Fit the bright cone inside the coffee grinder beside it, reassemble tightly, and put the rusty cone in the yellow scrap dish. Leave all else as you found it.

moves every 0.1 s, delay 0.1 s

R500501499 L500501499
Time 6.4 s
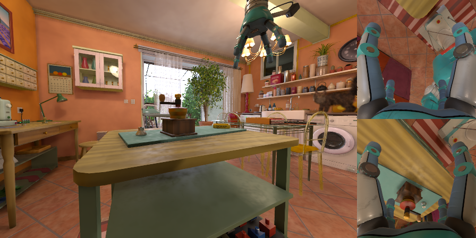C502 R560458347501600500407501463126t500427623i572500623m500572623r428500623e607428296 L454435297501600500593499537126t500573623i573500623m500427623r427500623e425412237 E479502

B500500502
B500500506
B500500514
B501500523
B501501529
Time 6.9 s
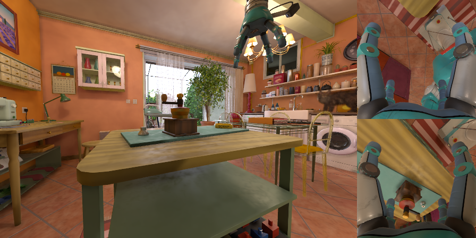C502 R560458347501600500407501463126t500427623i572500623m500572623r428500623e607428296 L454435297501600500593499537126t500573623i573500623m500427623r427500623e425412237 E479502

B501502534
R500501500 L500501499 B501503540
B501504546
R499501500 L499502499 B501506551
R499501500 B501507556
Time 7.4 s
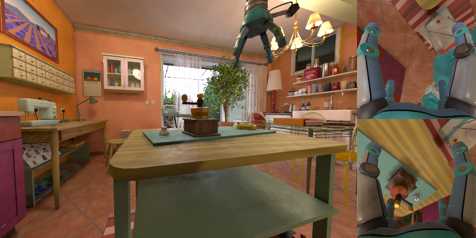C502 R560458347501600500407501463126t500427623i572500623m500572623r428500623e606428297 L454435297501600500593499537126t500573623i573500623m500427623r427500623e425412237 E479502

B501509560
L500501499 B502511565
B502514568
B503516571
R500501499 B503518575
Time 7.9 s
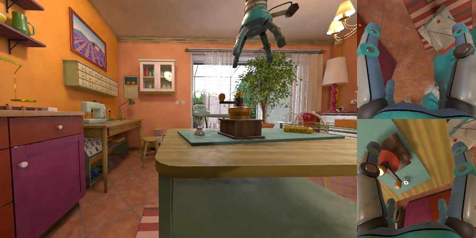C502 R560458347501600500407501463126t500427623i572500623m500572623r428500623e606428297 L454435297501600500593499537126t500573623i573500623m500427623r427500623e424412237 E479502

L499501500 B504520576
B505523579
R499501500 B506525580
B507527574
L501501499 B506530571
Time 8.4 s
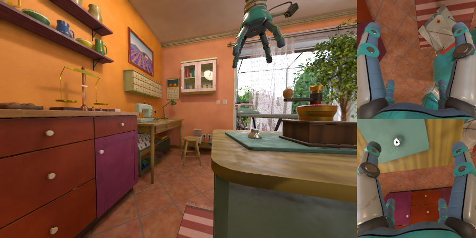C502 R560458347501600500407501463126t500427623i572500623m500572623r428500623e606428297 L454435297501600500593499537126t500573623i573500623m500427623r427500623e424412237 E479502

B506533566
B505536565
B505538564
B505541561
B504544557
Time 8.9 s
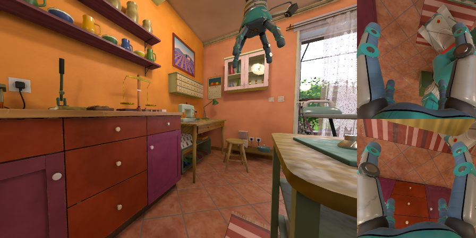C502 R560458347501600500407501463126t500427623i572500623m500572623r428500623e606428297 L454435297501600500593499537126t500573623i573500623m500427623r427500623e424412237 E479502

B504546555
B503549551
B503551547
B502554542
B501556538
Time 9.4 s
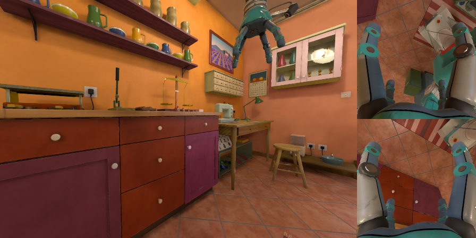C502 R560458347501600500407501463126t500427623i572500623m500572623r428500623e606428297 L454435297501600500593499537126t500573623i573500623m500427623r427500623e424412237 E479502

B501558533
R500501499 B501560527
B500562521
R501501499 B499563515
B498565508
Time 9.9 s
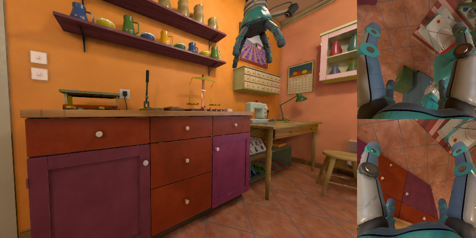C502 R560458347501600500407501463126t500427623i572500623m500572623r428500623e606428296 L454435297501600500593499537126t500573623i573500623m500427623r427500623e425412237 E479502

B497566502
B496567499
B496567501
B494567501
L499501500 B486568496
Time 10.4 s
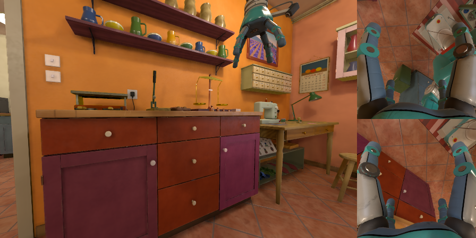C502 R559458347502600500407501463126t500427623i572500623m500572623r428500623e607428296 L453435297501600500593499537126t500573623i573500623m500427623r427500623e425411236 E479502

B471566509
B456562531
B447561532
B440560533
L502501498 B435559533
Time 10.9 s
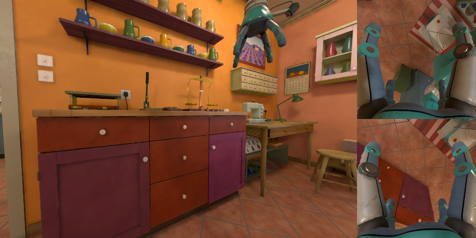C502 R560458346501600500407501463126t500427623i572500623m500572623r428500623e606428296 L454435297501600500593499537126t500573623i573500623m500427623r427500623e425411236 E479502

B433558534
R500500498 B436557534
B443556533
B453556532
B466556531
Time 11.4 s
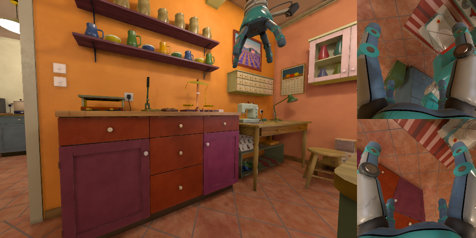C502 R560458346501600500407501463126t500427623i572500623m500572623r428500623e606428297 L454435297501600500593499537126t500573623i573500623m500427623r427500623e424412237 E479502

B480556530
hold
hold
hold
R502501499
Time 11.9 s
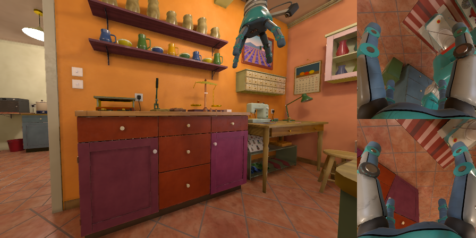C502 R559458347501600500407501463126t500427623i572500623m500572623r428500623e607428296 L453435297501600500593499537126t500573623i573500623m500427623r427500623e425411237 E479502

hold
hold
hold
hold
hold
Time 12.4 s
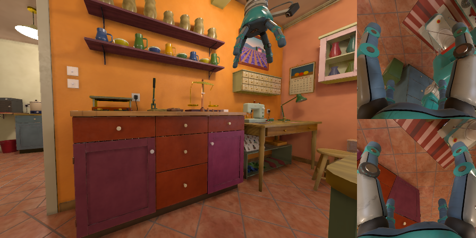C502 R560458347501600500407501463126t500427623i572500623m500572623r428500623e606428296 L454435297501600500593499537126t500573623i573500623m500427623r427500623e425412237 E479502

B500500498
B499500492
B498500489
B497500482
B498499465
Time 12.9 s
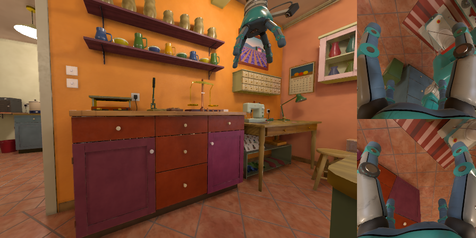C502 R560458347501600500407501463126t500427623i572500623m500572623r428500623e607428296 L453435297501600500593499537126t500573623i573500623m500427623r427500623e425412237 E479502

R503501498 L503501499 B499499453
B499497445
B500496436
R501501499 B500494431
R501501500 L501501500 B500492428
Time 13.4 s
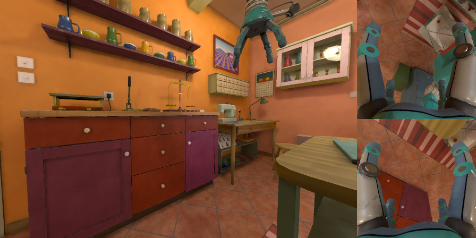C502 R560458346501600500407501463126t500427623i572500623m500572623r428500623e607429296 L454435297501600500593499537126t500573623i573500623m500427623r427500623e425412237 E479502

B500489424
B501487421
R501501500 B501485421
B501482424
B502479425
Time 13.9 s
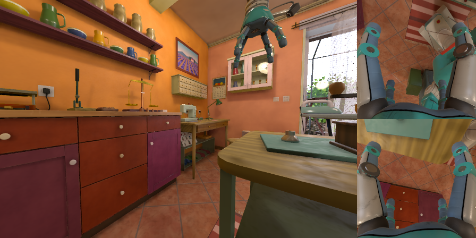C502 R560458346501600500407501463126t500427623i572500623m500572623r428500623e607429296 L454435297501600500593499537126t500573623i573500623m500427623r427500623e425412237 E479502

B503477427
B503474436
B503472446
B503470454
B502468462
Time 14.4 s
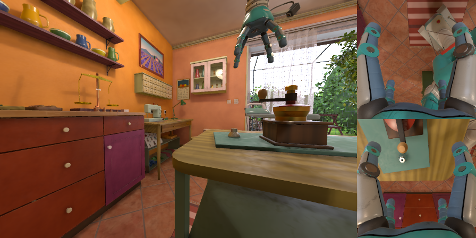C502 R560458346501600500407501463126t500427623i572500623m500572623r428500623e607429296 L454435297501600500593499537126t500573623i573500623m500427623r427500623e425412237 E479502

R499501500 B501466470
B501465476
B501464483
R501501500
hold
